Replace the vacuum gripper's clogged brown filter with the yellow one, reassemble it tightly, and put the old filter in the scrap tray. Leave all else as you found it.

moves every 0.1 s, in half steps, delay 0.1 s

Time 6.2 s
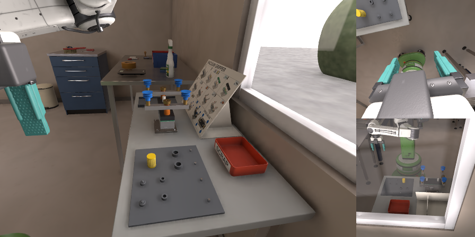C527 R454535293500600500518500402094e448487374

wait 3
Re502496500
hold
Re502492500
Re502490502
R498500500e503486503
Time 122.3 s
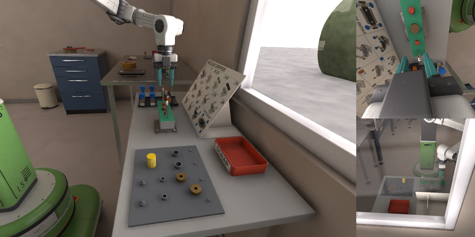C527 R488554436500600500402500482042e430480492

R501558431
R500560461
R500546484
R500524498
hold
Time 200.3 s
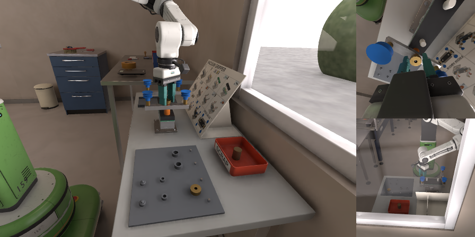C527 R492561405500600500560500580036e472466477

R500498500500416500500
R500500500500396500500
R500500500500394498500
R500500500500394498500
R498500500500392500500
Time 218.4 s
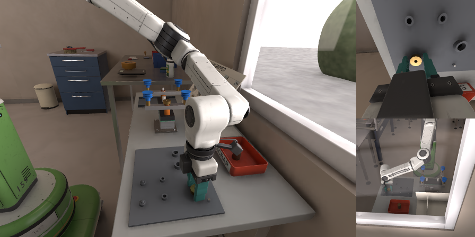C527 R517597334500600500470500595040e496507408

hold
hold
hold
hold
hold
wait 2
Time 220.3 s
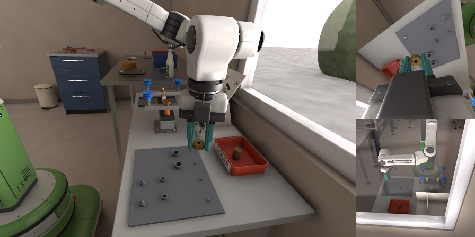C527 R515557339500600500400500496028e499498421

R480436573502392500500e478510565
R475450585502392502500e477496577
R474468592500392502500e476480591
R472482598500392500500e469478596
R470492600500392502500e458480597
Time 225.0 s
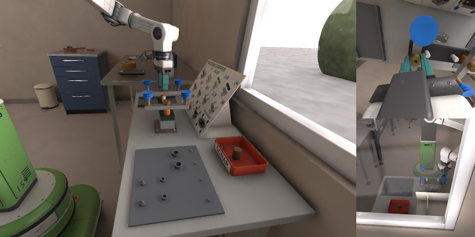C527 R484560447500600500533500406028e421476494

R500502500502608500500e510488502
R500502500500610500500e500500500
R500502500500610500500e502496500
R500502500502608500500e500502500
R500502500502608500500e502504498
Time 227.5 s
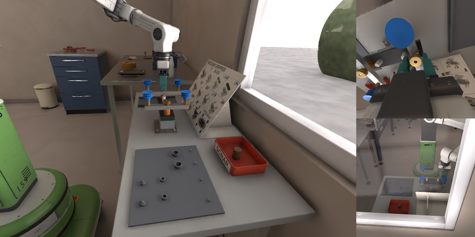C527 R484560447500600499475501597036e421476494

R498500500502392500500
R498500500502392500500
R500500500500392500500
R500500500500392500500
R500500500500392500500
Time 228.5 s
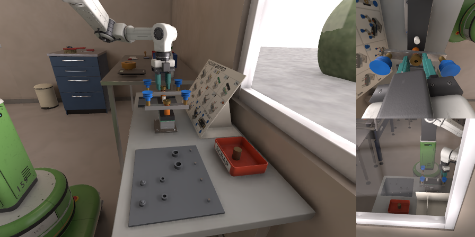C527 R484560447500600500420500440036e411503484

R500500500500392500500e490546471
R500500500500394500500e495526485
R500500500502394500500e499510494
R500500500502392500500e501506496
R500498498500392500500e500502498
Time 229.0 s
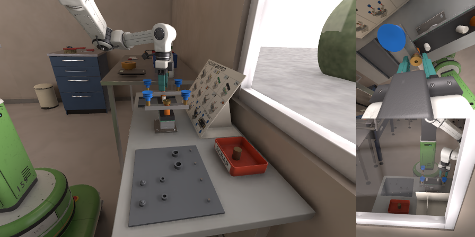C527 R484560447500600501506501400036e409510480

R498498500500392500500e499496504
R500498500500392500500e501494504
R500500500500392500500e500500502
R500500500500392498500e498502500
R500500500500392498500e500496502
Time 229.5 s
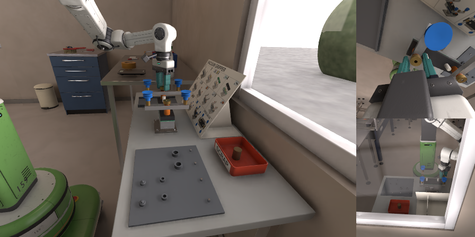C527 R484560447500600500586500449036e409509480

R500498500500394500500e501492504
R500500500500394500500e498504498
R500500500500392500500e497506497
R500500498500392500500e495520487
R500498500500400500500
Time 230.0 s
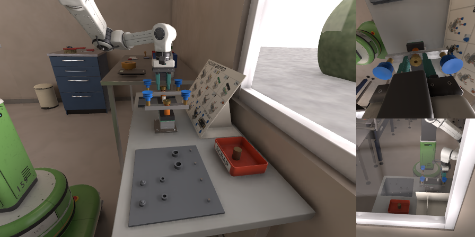C527 R484560447499600500590501543036e409511480

R498500500500436500500
R498500500500474500500
hold
R500498500500502500464
hold
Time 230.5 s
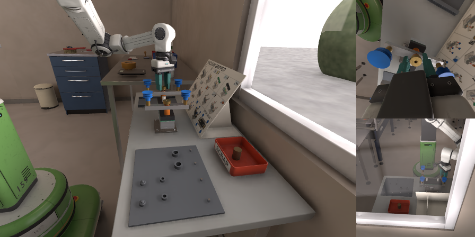C527 R484560447500600499574501567036e408515476

hold
hold
hold
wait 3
R500500500500542500500e504472521
R500500500500586500500
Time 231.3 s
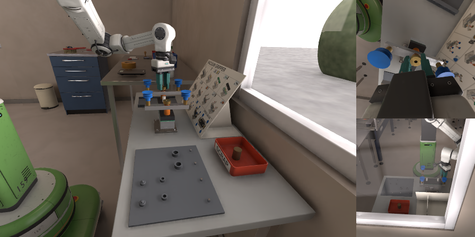C527 R484560447500600499576501565028e408513478

R500500500500606500500
R500500500500608500500e514442538
R500500500500608500500
R500500500500608500500
R500500500500608500500e519444527
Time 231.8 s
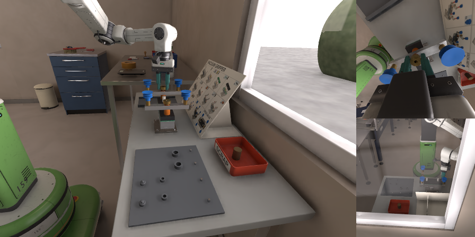C527 R484560447500600500597500475028e412499487

R500500500500608500500
R498500500500608500500
R498500500500608500500e520448519
R498500500500608500500
R498500500500608500500
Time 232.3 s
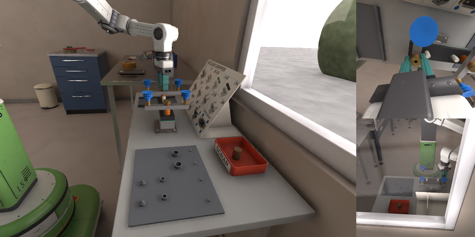C527 R484560447500600500533500406028e417485492

R498500500500608500500
R498500500500608500500e523452509
R498500500502608500500
R498500500502608500500e510484502
R500500500500608500500
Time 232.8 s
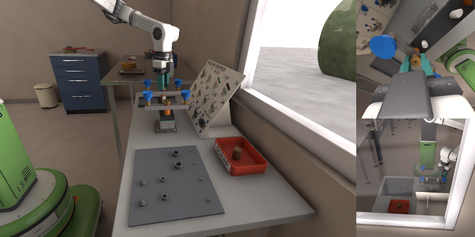C527 R484560447500600500439500420028e422475494

R500500502500608500500e496504499
R500500502502608500500
R500500502502606500500e496508499
R500500500502608500500
R500500500500608500500e496508499
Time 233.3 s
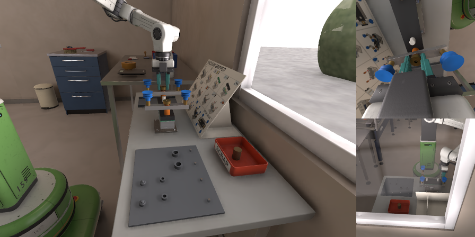C527 R484560447500600500400500505028e422474494

R500500502500608500500e498500500
R500500502500608500500e494508499
R500500500500608500500e502496500
R500500500500606500500e502498500
R500500500500608500500e504498499
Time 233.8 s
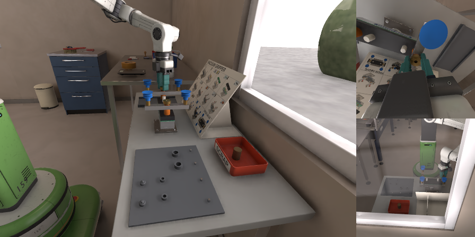C527 R484560447500600499449501586028e422474494

R500500500500600500510e500500500
R500500500500564500508
R500500500500524500500
hold
hold
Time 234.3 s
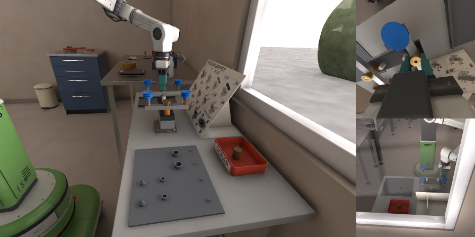C527 R484560447500600499505501600030e422474495

R500500500500500500500
R500500500500494500500
R500500500500456500500
R500498498500416500500
R500498500500396500500
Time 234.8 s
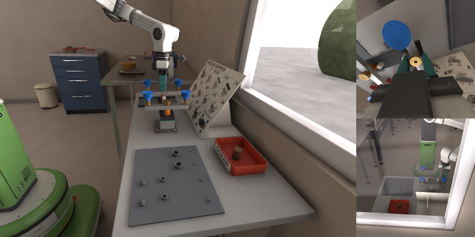C527 R484560447500600499484501599036e420477494

R500500500502394500500e476552489
R500500500500392500500
R500500500500392500500
R500500500500392500500
R500500500502394500500
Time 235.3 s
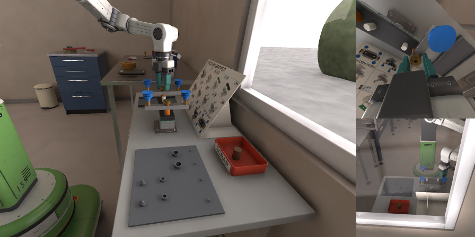C527 R484560447500600499409501542036e414491490

R500500500502394500500
R500500500500392500500
R498500500500392500500
R498500500500392500500
R500500500502392500500
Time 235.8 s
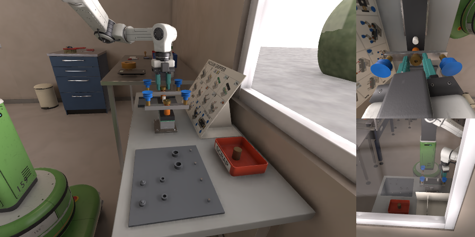C527 R484560447500600500415500448036e410505483

R500500500500392500500e495538476
R500500500500392500500e498518489
R500500500500394500500e500504498
R500498498500394500500e503496503
R500498500500392500500e503494505
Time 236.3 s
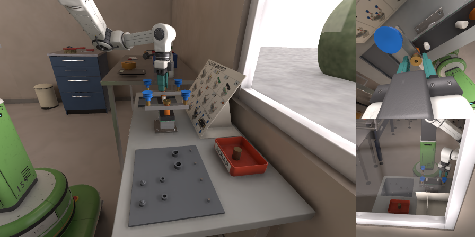C527 R484560447500600500496500400036e409510480

R500500500500392500500e502500500
R500500500500392500500e500502498
R500500500500392500500e500496502
R500500500500392500500e501494504
R500500498500392500500e500500500
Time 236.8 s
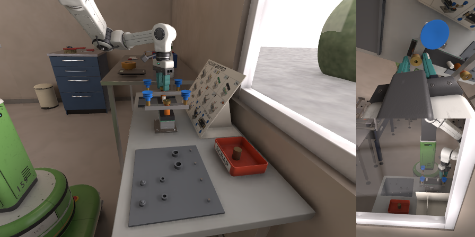C527 R484560447500600500581500441036e409509481

R500498498500392500500e498502500
R500498500500392500500e497504497
R500500500500394500500e497506497
R500500500500392500500e497504497
R500500500500400500500
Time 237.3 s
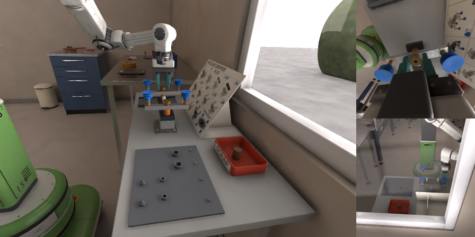C527 R484560447499600499594501534036e409510480

R500498500500436500500e495520487
R498500498500476500500
hold
R500500500500500500464
hold
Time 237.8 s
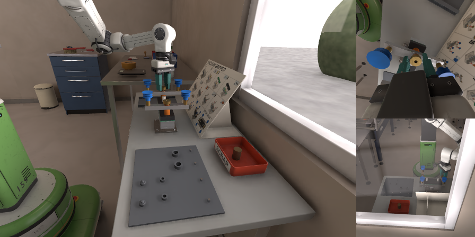C527 R484560447500600499574501567036e408513478

hold
hold
hold
hold
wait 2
R500498500502544500500
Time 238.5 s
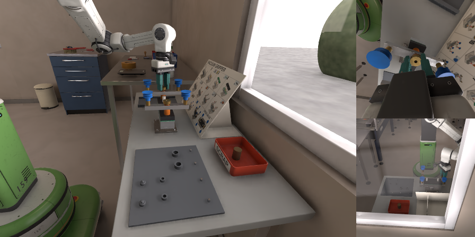C527 R484560447500600499574501567028e408513478

R500500500500588500500
R500500500500606500500e512440539
R500500500500608500500
R500500500500608500500
R500498500500608500500
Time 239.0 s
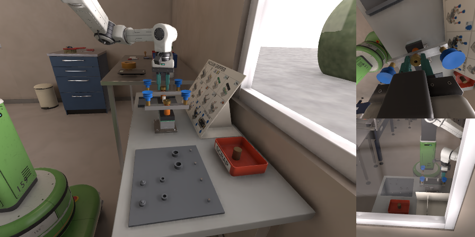C527 R484560447499600500599501484028e412500486

R500498500500608500500e519444527
R500498500500608500500
R500500500500608500500
R500500500500608500500e521448517
R500500500500608500500
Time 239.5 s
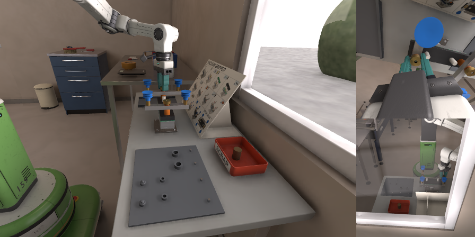C527 R484560447500600500542500409028e417486492

R500500500500608500500
R500500500500606500500
R500500500500608500500e525452509
R500498500500608500500e515470505
R500498500500608500500e506488501
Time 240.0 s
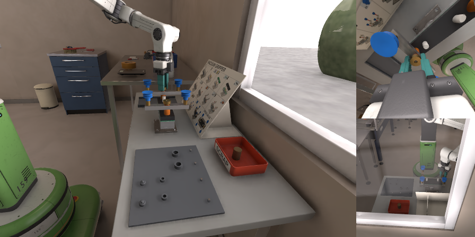C527 R484560447500600500448500415028e422475494

R500498500500608500500e498502500
R500498500500608500500e500498500
R500498500500608500500e498502500
R500498500500608500500e500498500
R500498500500608500500e498502500
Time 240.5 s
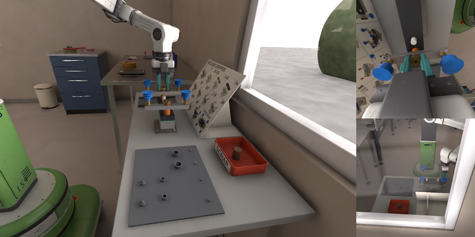C527 R484561447500600500400500496028e422475494

R500498500500608500500e500498500
R500498500500608500500e498502500
R500498500500608500500e502500498
R500498500500608500500e506490501
R500498500500608500500e506494499
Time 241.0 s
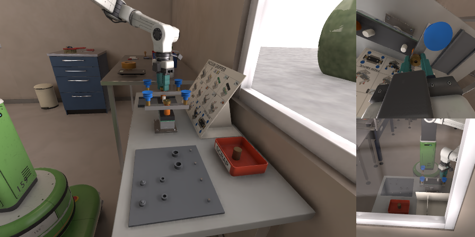C527 R484561447500600499441501581028e422474494

R500498500500608500500e502496500
R500498500500600500510e506494499
R500498500500564500508
hold
hold
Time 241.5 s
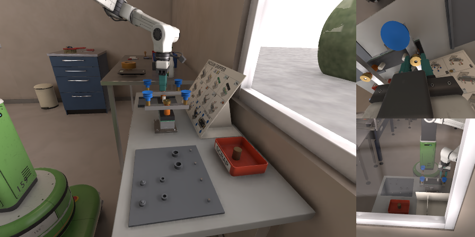C527 R484561447500600499505501600029e423473495

R500498500500500500500
hold
R500500500500492500500
R500500500500456500500
R500500500500418500500
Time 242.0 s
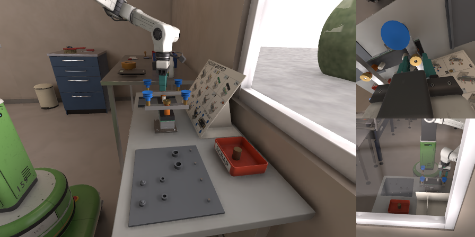C527 R484560447500600499492501600036e422474494

R498500498500396500500
R498500500502392500500
R500500500502392500500
R500500500500394500500
R500500500500392498500
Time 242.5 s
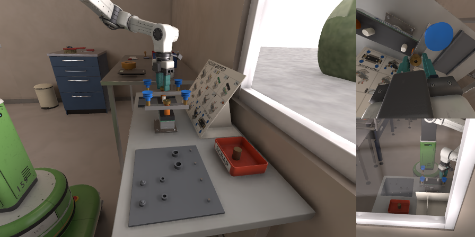C527 R484561447500600500414500551036e416486492

R500500500500392498500
R500500500500392500500
R500500500500392500500
R500500500500392500500
R500500500500394500500
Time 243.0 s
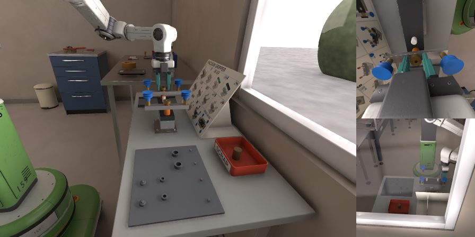C527 R484561447501600500410501456036e411500486

R500498500500394500500
R500498500500392500500
R500500500500392502500e496532481
R498500500500392502500e503506497
R500500500502394500500e504498501
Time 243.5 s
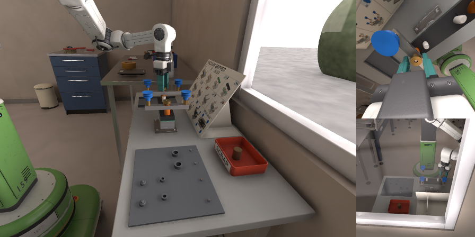C527 R484560447500600500486500401036e409510480

R500500498502394500500e502502498
R500500498500392500500e502498502
R500500500500392500500e501496504
R500498500500392500500e497498503
R500498500500392498500e498502498
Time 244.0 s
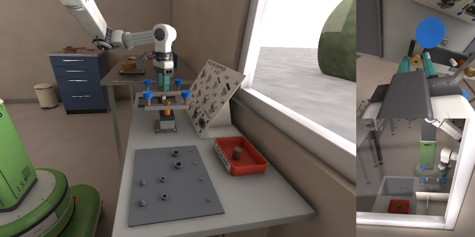C527 R484561447499600500574501433036e409509480

R500500500500392498500e497504497
R500500500500392500500e497506497
R500500500500392500500e498504498
R500500500500392500500e498498502
R498500500500392500500e496512491
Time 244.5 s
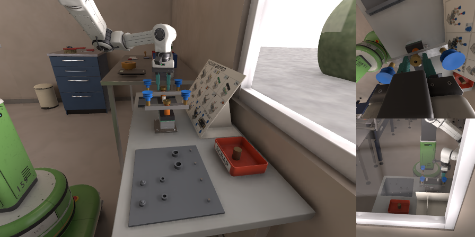C527 R484561447500600500597500525036e409510480

R498498500500400500500
R500498498500436500500
hold
hold
R498500500500500498464
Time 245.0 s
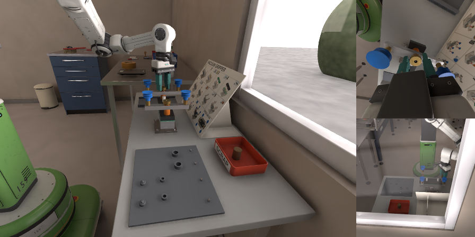C527 R484560447499600500574501567036e408515476

hold
R500500500500500500500
hold
hold
hold
